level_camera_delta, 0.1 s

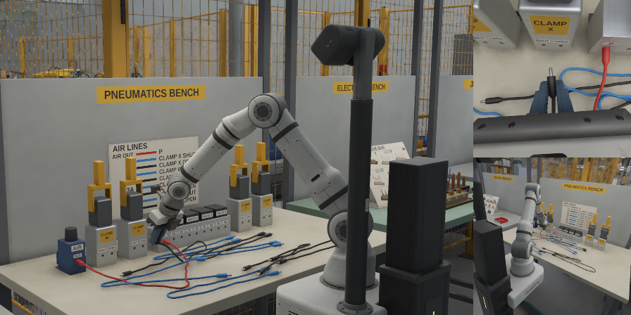R -261 551 1890, -39 87 31, 62 0 78, 12. Base. Camera 633, 0 15 99, 100 0 0

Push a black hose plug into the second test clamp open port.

R494520520500513500488 B500500500
